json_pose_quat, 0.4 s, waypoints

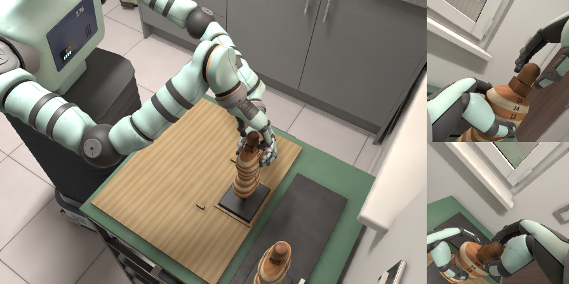R 646 -110 302, 0 -1 -100, 97 -24 0, 35, tips 12 16 104, 20 63 106, 6 63 105. L 648 -106 224, -10 -97 -21, -99 10 0, 47, tips 13 -9 104, 20 -68 106, 6 -70 105. Base. Camera 765 -590 983, -23 52 -82, 92 40 -1
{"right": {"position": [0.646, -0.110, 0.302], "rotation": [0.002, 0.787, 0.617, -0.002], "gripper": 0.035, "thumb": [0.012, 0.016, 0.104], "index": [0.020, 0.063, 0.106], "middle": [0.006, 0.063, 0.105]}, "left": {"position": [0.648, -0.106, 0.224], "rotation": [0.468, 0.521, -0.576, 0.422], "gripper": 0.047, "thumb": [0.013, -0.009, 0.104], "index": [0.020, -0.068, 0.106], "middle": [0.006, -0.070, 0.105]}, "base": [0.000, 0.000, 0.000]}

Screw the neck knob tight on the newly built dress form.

{"right": {"rotation": [0.001, 0.564, 0.826, 0.002], "thumb": [0.013, 0.016, 0.104]}, "left": {"position": [0.648, -0.106, 0.222], "rotation": [0.466, 0.522, -0.577, 0.421], "gripper": 0.033, "thumb": [0.010, -0.028, 0.101], "index": [0.019, -0.058, 0.105], "middle": [0.005, -0.059, 0.103]}, "base": [0.000, 0.000, 0.001]}
